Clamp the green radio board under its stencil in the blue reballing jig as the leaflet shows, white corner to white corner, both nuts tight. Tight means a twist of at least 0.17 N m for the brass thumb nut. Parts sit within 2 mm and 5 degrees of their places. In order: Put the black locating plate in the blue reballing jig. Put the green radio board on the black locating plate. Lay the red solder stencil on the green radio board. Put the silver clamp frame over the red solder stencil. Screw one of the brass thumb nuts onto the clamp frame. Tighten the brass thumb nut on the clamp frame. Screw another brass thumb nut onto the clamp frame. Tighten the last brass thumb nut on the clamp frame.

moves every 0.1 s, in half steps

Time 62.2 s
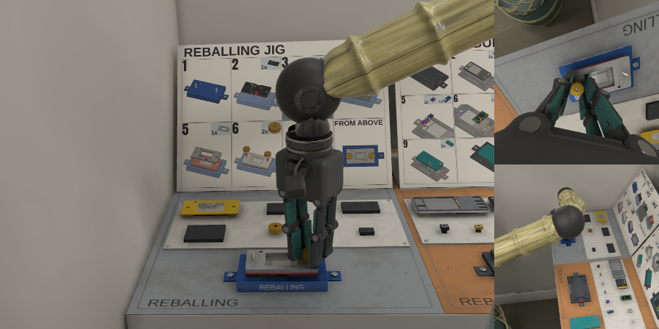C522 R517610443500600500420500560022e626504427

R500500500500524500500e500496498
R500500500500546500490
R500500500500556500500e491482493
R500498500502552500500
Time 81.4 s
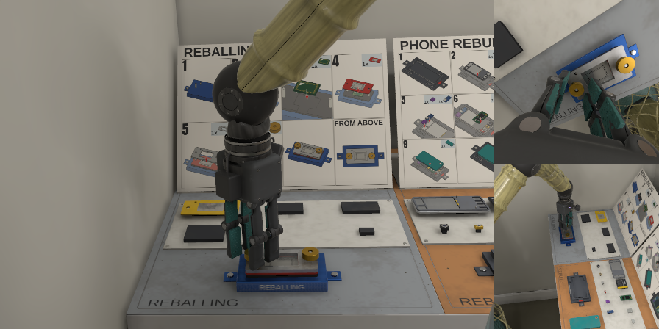C522 R496609444499600500566500425036e573471397

R500490500
R500476500
R500458498
R500442494500500500524e521472481
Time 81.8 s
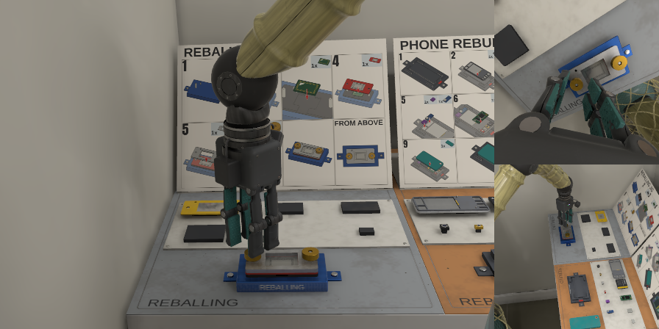C522 R496604444499600500566501425036e575469396

R499428486e526466474
R499422480e526462468
R498422474e526460466
R498428472e522464466
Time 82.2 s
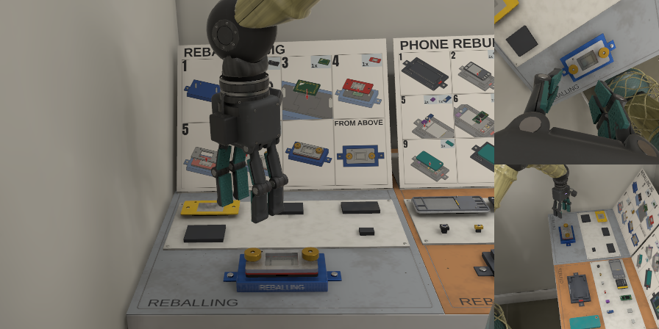C522 R496586439499600500566501425060e580461389

R498446478e516474475
R499466486e511486485
Re506494494
R500498500
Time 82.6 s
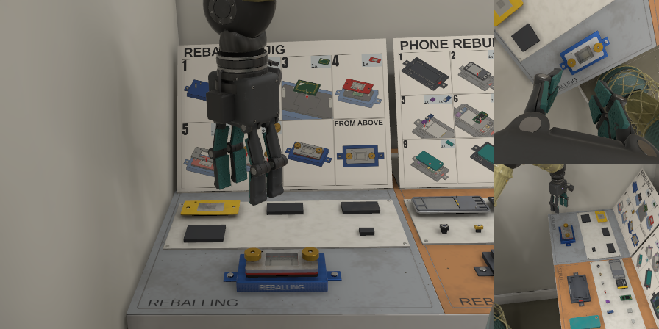C522 R496579436499600500566501425060e583456385

R500500500
hold
hold
hold
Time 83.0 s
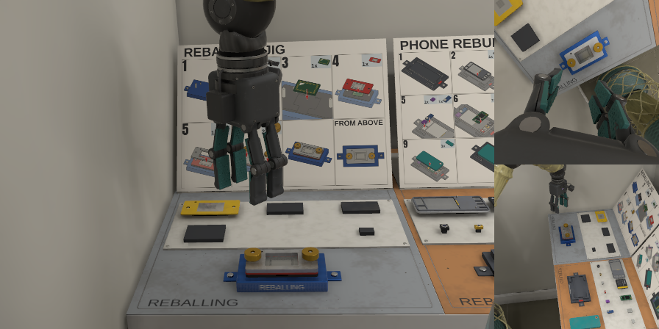C522 R496579436499600500566500425060e583457385

hold
hold
hold
hold
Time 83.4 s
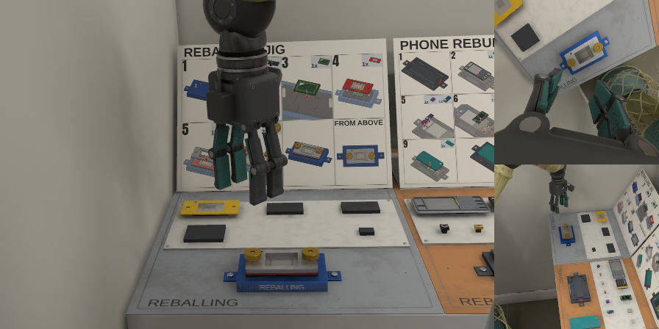C522 R496579436499600500566500425060e583457385

done
